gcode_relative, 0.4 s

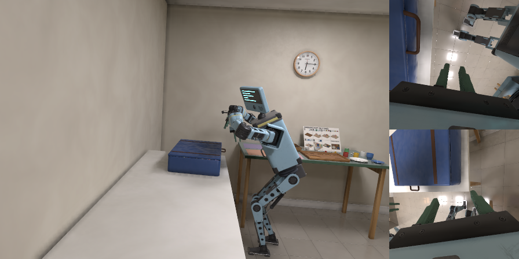R 434 -247 284, 27 47 -84, 23 -88 -42, 76. L 318 198 239, -21 -2 -98, -98 -6 21, 24. Base. Camera 380 2466 662, 13 -98 -16, -99 -14 6

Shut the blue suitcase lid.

M100 (base) -65.3 9.7 0.9
